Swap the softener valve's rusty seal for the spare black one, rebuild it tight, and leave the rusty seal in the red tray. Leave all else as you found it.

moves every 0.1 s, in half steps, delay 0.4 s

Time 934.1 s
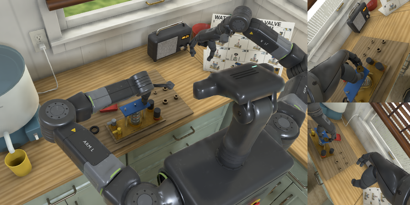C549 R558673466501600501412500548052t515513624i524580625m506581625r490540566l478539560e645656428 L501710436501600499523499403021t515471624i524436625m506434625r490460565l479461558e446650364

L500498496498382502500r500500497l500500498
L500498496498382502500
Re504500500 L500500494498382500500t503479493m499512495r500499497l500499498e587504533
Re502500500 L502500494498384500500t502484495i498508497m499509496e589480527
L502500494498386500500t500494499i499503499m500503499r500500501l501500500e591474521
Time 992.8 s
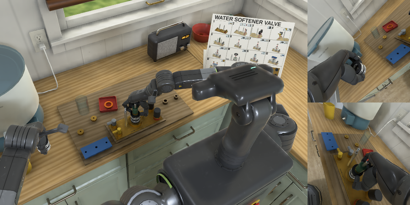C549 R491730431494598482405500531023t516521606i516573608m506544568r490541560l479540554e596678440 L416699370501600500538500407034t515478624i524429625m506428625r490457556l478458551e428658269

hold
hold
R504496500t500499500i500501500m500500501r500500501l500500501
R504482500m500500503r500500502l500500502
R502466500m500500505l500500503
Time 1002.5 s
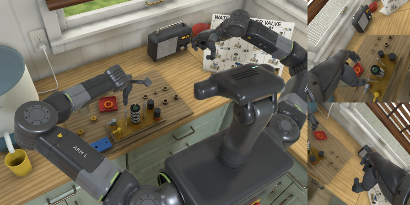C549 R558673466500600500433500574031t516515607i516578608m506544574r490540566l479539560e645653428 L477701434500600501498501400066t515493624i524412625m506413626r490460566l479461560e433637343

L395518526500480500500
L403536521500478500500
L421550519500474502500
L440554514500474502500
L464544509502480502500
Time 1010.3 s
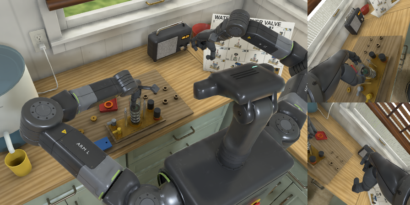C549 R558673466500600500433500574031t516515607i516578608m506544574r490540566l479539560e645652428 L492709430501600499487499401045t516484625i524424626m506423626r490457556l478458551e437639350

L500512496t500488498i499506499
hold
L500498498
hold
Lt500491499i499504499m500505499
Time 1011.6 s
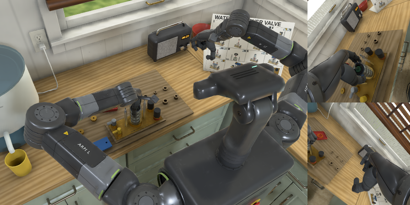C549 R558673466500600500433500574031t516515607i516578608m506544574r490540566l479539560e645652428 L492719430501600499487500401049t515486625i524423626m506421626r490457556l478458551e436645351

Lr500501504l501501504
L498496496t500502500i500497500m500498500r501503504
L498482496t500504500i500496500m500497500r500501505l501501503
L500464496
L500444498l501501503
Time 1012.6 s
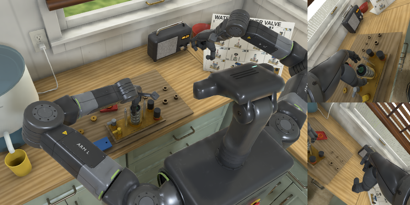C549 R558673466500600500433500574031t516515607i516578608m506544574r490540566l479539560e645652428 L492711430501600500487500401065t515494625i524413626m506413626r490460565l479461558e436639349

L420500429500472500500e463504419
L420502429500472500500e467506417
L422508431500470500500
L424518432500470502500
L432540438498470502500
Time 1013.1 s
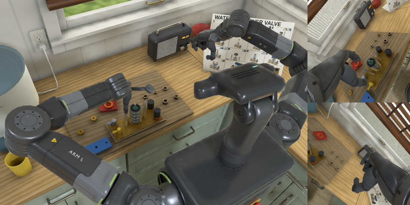C549 R558673466500600500433500574031t516515607i516578608m506544574r490540566l479539560e645652428 L478701418500600500508500400066t515494625i524413625m506413626r490460566l479461559e429634332

L442562448498472500500
L459582463498476500500
L473594475500478500500e492542500
L483590483500482500500
L488576488500484500500
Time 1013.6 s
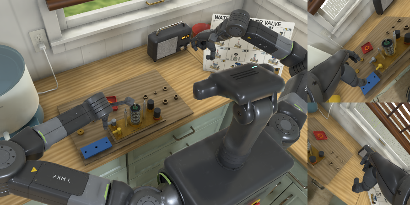C549 R558673465500600500433500574031t516515607i516578608m506544574r490540566l479539560e645652428 L459707402500600500535500406066t515494625i524413625m506413626r490460566l479461559e423641314

L492558490500488502500
L496542492500492502500
L498520494
hold
hold
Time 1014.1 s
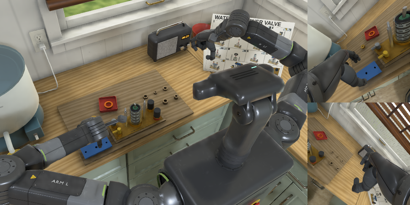C549 R558673466500600500433500574031t516515607i516578608m506544574r490540566l479539560e645653428 L453729396501600500550500414066t515494625i524413625m506413626r490460566l479461559e421652316

L500498500
L500502500
L500516496
L500532494500498500500t500498500i500502500m500503500
L500536494i500501500m500502500
L500530498t500493500i500504500m500504499r500499498l500499499
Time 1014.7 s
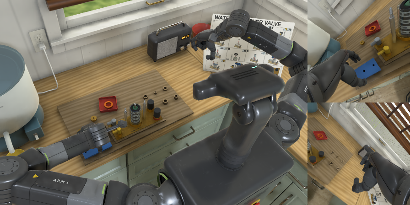C549 R558673465500600500433500574031t516515607i516578608m506544574r490540566l479539560e645653428 L453733396500600500552500415066t515494625i524413625m506413626r490460566l479461559e421654316

L500516498502500500500t499500500i500500499m500501500r500499500l501500500
Lt500496500i500503500m500503500r500500499
L500498498t500501500i500499500m500499500r500500501l500500501
Lt500499500i500503501m500503500
Lt500494500i500508500m500508500
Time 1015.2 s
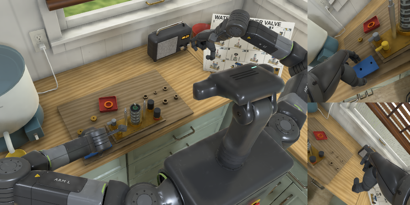C549 R557673465500600500433500574031t516515607i516578608m506544574r490540566l479539560e645653428 L452741395500600500553500415059t515490625i524415625m506416625r490460565l478461559e421658318

Lt500489500i500512500m500512500
Lt500489500i500512500m500511500
Lt500498499i500500499m500500499
Lt500492499i499500500m500501499r500500498l501500498
Lt501487498i499502499m500503498r500500497
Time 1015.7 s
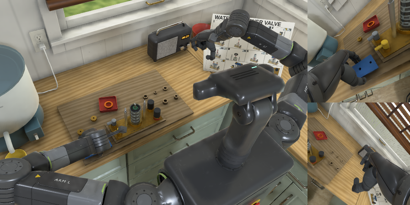C549 R558673465500600500433500574031t516515607i516578608m506544574r490540566l479539560e645653428 L452741395500600500553500415052t515488625i524420626m506421626r490459566l478461560e421658318

Ll501500497
Lt501488499i500507499m500508498r500500497
Lr500500497l501500497
hold
Lt501487499r500500497l500500498
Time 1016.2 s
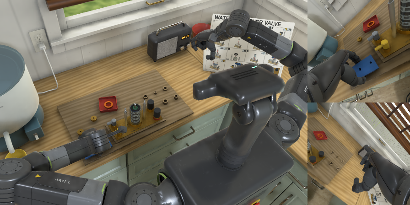C549 R558673465500600500433500574031t516515607i516578608m506544574r490540566l479539560e645653428 L452741395500600500553500415050t515486624i524421626m507421625r490460564l479461558e421658318

Ll500500498
L500494498
L500480498r500499497l500499498
L500460498e500476494
L500438498e502464488
L502420500r500499498l500499499e501456484
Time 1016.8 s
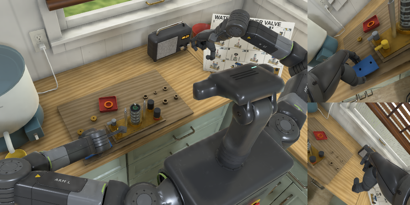C549 R558673466500600500433500574031t516515607i516578608m506544574r490540566l479539560e645653428 L452740395500600500553500415049t515487625i524422625m507422625r490460559l479461553e421658318

L510404508
L521394515
L531394527498502500500r499498499l500499499
L543404537
L560426552e526448571
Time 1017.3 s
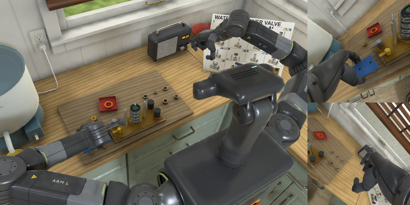C549 R558673465500600500433500574031t516515607i516578608m506544574r490540566l479539560e645653428 L453724396500600501553501415049t515487625i524422625m507422625r490458556l478459552e421649314

L572450564e535454591
L582474571e543468605
L584492571e552484608
L584500571e555490602
L580500567
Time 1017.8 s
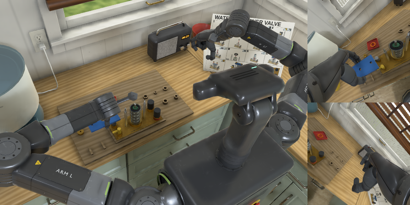C549 R558673465500600500433500574031t516515607i516578608m506544574r490540566l479539560e645652428 L466703407500600500552500415049t515487625i524422625m507422625r489457555l478458551e427636328

L568502556
L553508544
L531518525
L514524510502502498500
L502518500
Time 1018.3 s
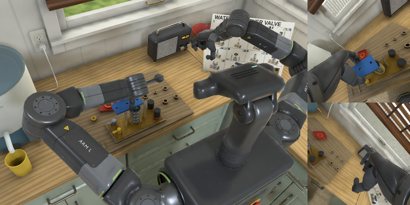C549 R558673466500600500433500574031t516515607i516578608m506544574r490540566l479539560e645652428 L488703427500600499553499415049t516487625i524422625m507422625r489457556l478458551e442633354

hold
hold
hold
hold
L500498498
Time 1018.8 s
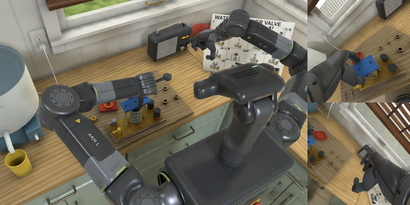C549 R557673466500600500433500574031t516515607i516578608m506544574r490540566l479539560e645652428 L491707430501600500552499415049t516487625i524422625m507422625r489457556l478458551e445636359

hold
hold
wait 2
L498498498500498500500
L494502500
L494506500
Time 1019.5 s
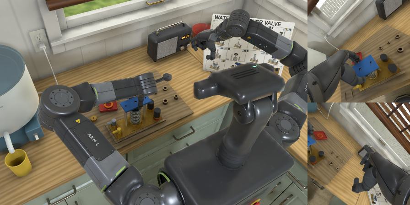C549 R558673466500600500433500574031t516515607i516578608m506544574r490540566l479539560e645652428 L491707430501600500552500414049t516487625i524422625m507422625r489457556l478458551e445636359

L496508498
L500508498
L500508498
L500510498
L500510496
L500510496
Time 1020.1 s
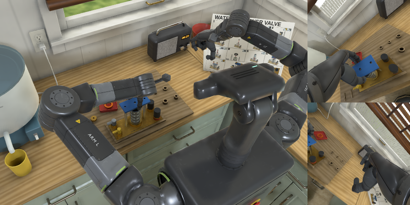C549 R558673466500600500433500574031t516515607i516578608m506544574r490540566l479539560e645652428 L491709430501600500553499415049t516487625i524422625m507422625r489457556l478458551e445638359

L500510498
L500510498
L500508496
L500508496
L500508496
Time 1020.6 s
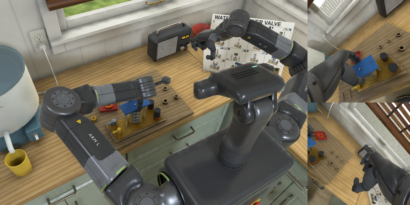C549 R558673466500600500433500574031t516515607i516578608m506544574r490540566l479539560e645652428 L491713430501600500553499415049t516487625i524422625m507422625r489457556l478458551e445639360

L498504498
L498502498
hold
L500498498
hold
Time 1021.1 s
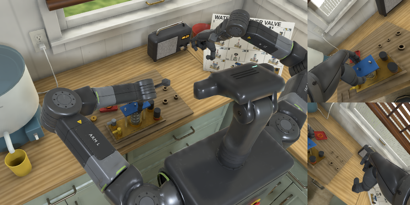C549 R558673466500600500433500574031t516515607i516578608m506544574r490540566l479539560e645652428 L491715430501600500553500415049t515487625i524422625m507423625r489457556l478458551e445641361

hold
L498498496
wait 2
Lt500493500i500503500m500503500
Lt500499500i500501500m500501500
Lt500501500i500499500m500499500
Lt500501500i500498500m500498500
Lt500502500i500498500m500498500
Lt500502500i500497500m500497500
Lt500502500
Lt500501500i500498500m500498500r500501502l500501501
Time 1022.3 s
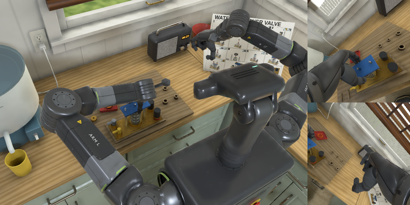C549 R558673466500600500433500574031t516515607i516578608m506544574r490540566l479539560e645652428 L491714430501600500553499415054t516489625i524420625m507420625r489457556l478458551e445641361

L500492498t500503500i500495500m500495500r500502506l501502505
L500482498r500502504l501502504
L500470498r501503504l501501506
L500458496r501502504l501501504
L488450492t499496500i499506500m499506500r500501506l501501504
L464444487t499490500i499511500m499511500
L435452480502500500500t500490500m500507500
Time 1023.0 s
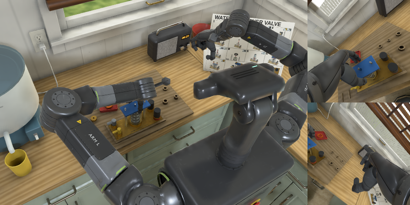C549 R558673466500600500433500574031t516515607i516578608m506544574r490540566l479539560e645652428 L491712430501600500553500415063t516493625i524414625m507414625r490459560l478460555e445639360

L409476473t500492500i500505500m500505500
L391496468t500497500i500502500m500502500
L385502466t500500499i500501500
L387502468t500495499i500504500m500504499r500499498l500500499
L389504468t500499500i501500500m500501500r500499500l500500501e463514423
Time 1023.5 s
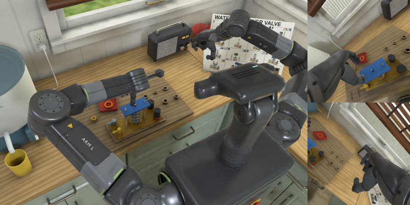C549 R558673466500600500433500574031t516515607i516578608m506544574r490540566l479539560e645652428 L479701427500600501553500415045t515483625i523424625m506423625r490460566l479461559e438634349

L393518470i500499500e470516429
L403540471i500498500r500500501l500500501
L419568477m500499500
L441590482
L460600487
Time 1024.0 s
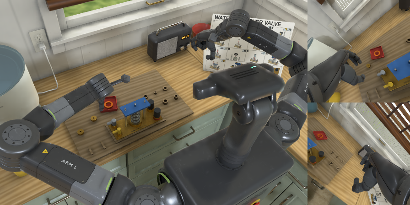C549 R558673466500600500433500574031t516515607i516578608m506544574r490540566l479539560e645652428 L450703419501600501552500415040t515481625i524426625m506426625r490459566l479461560e426639328

L474598491
L484582495
L490560494
L494536496
hold
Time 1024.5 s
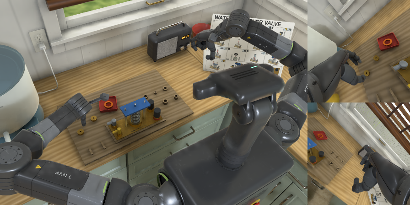C549 R557673466500600500433500574031t516515607i516578608m506544574r490540566l479539560e645652428 L434728415501600500552500415041t515481625i524425625m506425625r490460566l479461560e423651323

L500502498
hold
hold
L498512498i500501500m500501500
L498528496500500502500t500497500i500503500m500503500e502508510
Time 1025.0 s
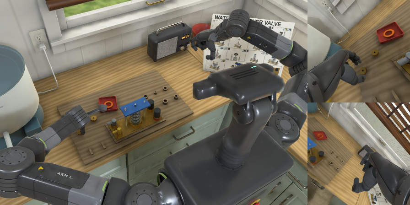C549 R557673465500600500433500574031t516515607i516578608m506544574r490540566l479539560e645652428 L433735415501600501553500415041t515481625i524425625m506425625r490460566l479461560e423655324

L498534494t500495499i500502500m500501500l500500499
L500524496t501490498i500504499m500503499r500500498l500499498
L500514496t500498500i500501500m500501500r500500499l501500500
Lt500502500r500500501
L500498498500500500500r500500501
Lt500499500i500502500m500502500
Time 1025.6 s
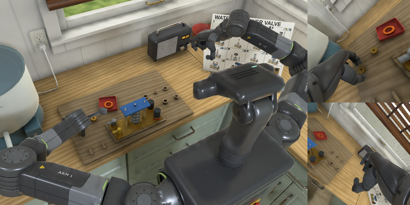C549 R557673466500600500433500574031t516515607i516578608m506544574r490540566l479539560e645652428 L433740414500600500553500415036t515478624i524427625m506427625r490460566l478461560e423658325

Lt500493500i500505500m500508500
Lt500491500i500505500m500510500
Lt500496500i500505500m500505500
Lt500502500i500505500m500501500
Lt500500499i500501500m500501500
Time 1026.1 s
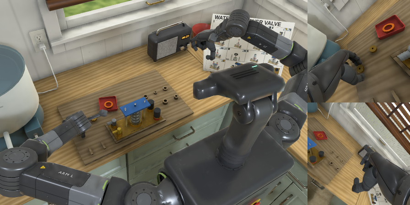C549 R558673466500600500433500574031t516515607i516578608m506544574r490540566l479539560e645652428 L433742414500600500552500415033t515477624i524429625m506429625r490460566l479461560e423658325

Lt500494499i500502500m500504499r500500499l500500499
Lt501487497i499503499m500506498r500500497l500500497
Lt501491498i500502499m500504498
Li499503499m500505498r500500497
Lt500491498r500500497l501499497
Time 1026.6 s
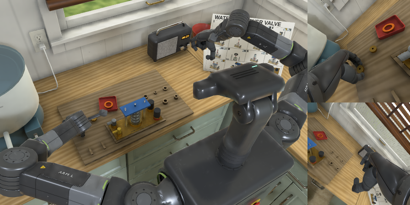C549 R557673466500600500433500574031t516515607i516578608m506544574r490540566l479539560e645652428 L433742414500600500552500415024t515474624i524435626m506434626r490460566l479461560e423658325

Li499504499
Lr500500497
L502494498m500506498r500500497l500500498
L502474498
L502450498500496500500r500499497l500500498
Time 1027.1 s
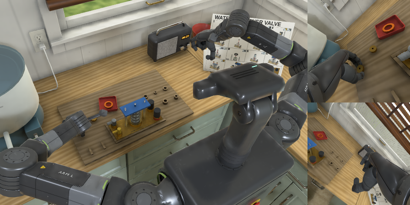C549 R557673466500600500433500574031t516515607i516578608m506544574r490540566l479539560e645652428 L433742414500600500552500415022t516471624i523434625m506435625r490460561l479460555e423658325

L506422500500470500500t500490498l500499498
L512404502500442500500m499506498
L516390503500424500500i500505499r500499499e517450543
L520388503498418500500t500488496m499507497l500499499e526444557
L530398505498414500500t500487496i500506498r499499499e536448573
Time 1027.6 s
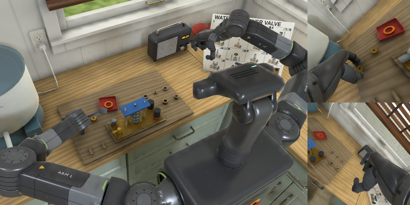C549 R557673465500600500433500574031t516515607i516578608m506544574r490540566l479539560e645652428 L433733414500600500559500420022t515472624i523434625m507435625r490459558l479460552e423654325

L544414509498414500500t500486496i499507498m500509497r499499499e547454584
L566434512498414500500r499499499e561466600
L589452517498414500500e580460607
L607478518498418500500e600456611
L613490522500422500500e609460602
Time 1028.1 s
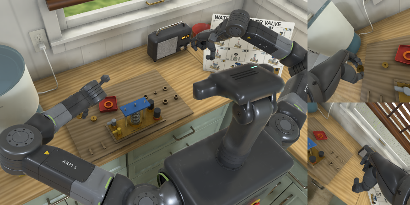C549 R558673466500600500433500574031t516515607i516578608m506544574r490540566l479539560e645652428 L438709415500600501596500471021t515471624i524435625m506435625r490458556l478459551e430642340

L613500520500424500500e605490593
L609502520500428500500e601504579
L591508515498438500500e588510561
L570510512500448500500e568518546
L538516505500460498500
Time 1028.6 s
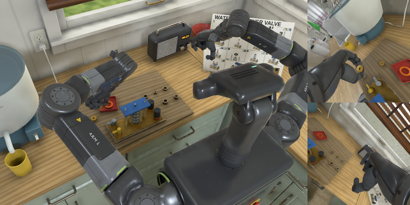C549 R558673466500600500433500574031t516515607i516578608m506544574r490540566l479539560e645652428 L463701421500600501590500543020t515471624i524435625m506436625r490458556l478458551e454634366

L518522501500470498500
L504516498500482500500
Le500516504
hold
hold
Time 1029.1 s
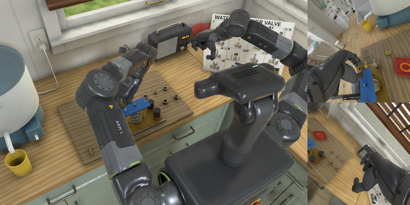C549 R558673466500600500433500574031t516515607i516578608m506544574r490540566l479539560e645652428 L481705425500600500560500580020t515471624i524435625m506436625r490458556l478458551e468639376

hold
L500500498502502500500
L500502496
L500504496502502500500
L500506496
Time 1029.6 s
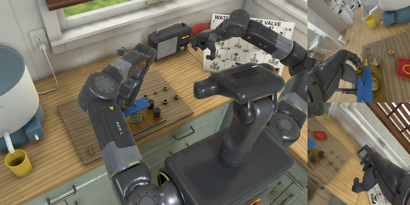C549 R558673466500600500433500574031t516515607i516578608m506544574r490540566l479539560e645652428 L482706425500600500556500583020t515471624i524435625m506436625r490458556l478458551e468640377

L498508496
L498508496
L500508498
L500498498
hold
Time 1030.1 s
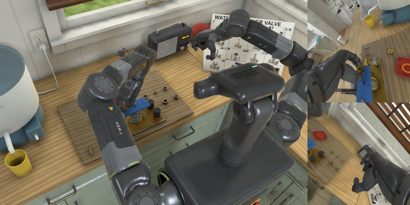C549 R558673466500600500433500574031t516515607i516578608m506544574r490540566l479539560e645652428 L482708425500600501557499582020t515471624i524435625m506436625r490458556l478458551e467641377

hold
L498498496
hold
hold
hold
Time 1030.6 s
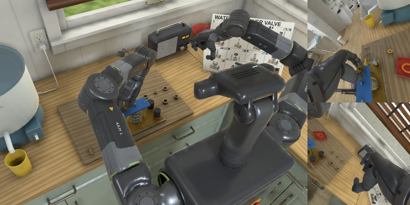C549 R558673466500600500433500574031t516515607i516578608m506544574r490540566l479539560e645652428 L482708425500600501557500582020t515471624i524435625m506436625r490458556l478458551e467641377

L500500498
L500500500
hold
L498498498
L498500496
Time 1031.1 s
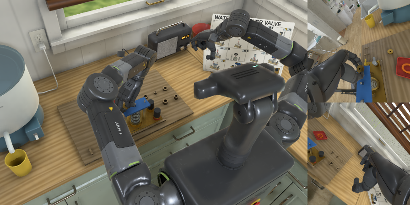C549 R558673466500600500433500574031t516515607i516578608m506544574r490540566l479539560e645652428 L482708425500600501557499582020t515471624i524435625m506436625r490458556l478458551e467641377

hold
L500500494
hold
L502498496
L502498498
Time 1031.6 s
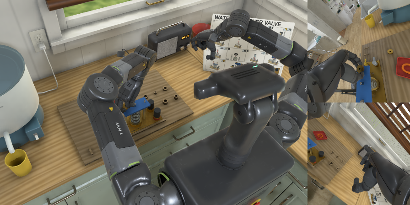C549 R558673466500600500433500574031t516515607i516578608m506544574r490540566l479539560e645652428 L482708424500600501557500582020t515471624i524435625m506436625r490458556l478458551e467641377

L502498500
L502500502
L500500502
hold
L498500498
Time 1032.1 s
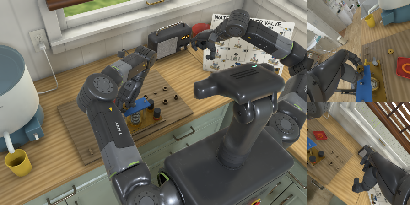C549 R558673466500600500433500574031t516515607i516578608m506544574r490540566l479539560e645652428 L482708424500600501557500582020t515471624i524435625m506436625r490458556l478458551e467641377

hold
hold
L500500498
hold
hold
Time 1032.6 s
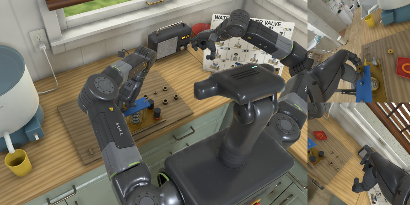C549 R558673466500600500433500574031t516515607i516578608m506544574r490540566l479539560e645652428 L482708424500600501557500582020t515471624i524435625m506436625r490458556l478458551e467641377

hold
L500502498500502498500
L500506498
L500508498
L500510498
L500496498
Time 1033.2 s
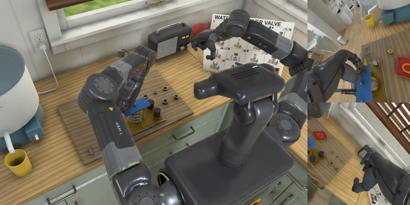C549 R558673466500600500433500574031t516515607i516578608m506544574r490540566l479539560e645652428 L482708424500600501557500582020t515471624i524435625m506436625r490458556l478458551e467641377

hold
hold
hold
hold
hold
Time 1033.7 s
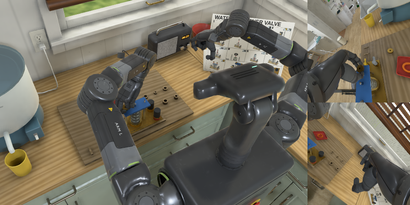C549 R558673466500600500433500574031t516515607i516578608m506544574r490540566l479539560e645652428 L482709424500600500558500582020t515470624i524435625m506435626r490458556l478458551e467642377

L500496500
L500498502
L498500504
L496500502
L496502498
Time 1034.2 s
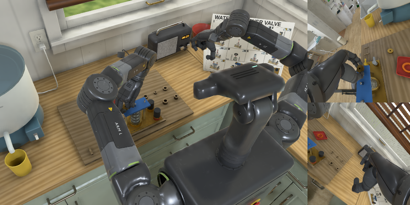C549 R558673466500600500433500574031t516515607i516578608m506544574r490540566l479539560e645652428 L482709424500600500558499582020t515470624i524435625m506435626r490458556l478458551e467642377

L496500496
L498500494
L500498494
L504498494
L504498498
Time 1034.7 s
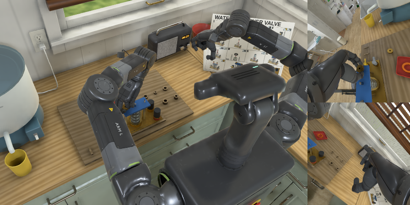C549 R558673466500600500433500574031t516515607i516578608m506544574r490540566l479539560e645652428 L482709424501600500558499582020t514470624i524435625m506435626r490458556l478458551e467642377

L504498500
L502500502
L502500502
L500502504
L498502502
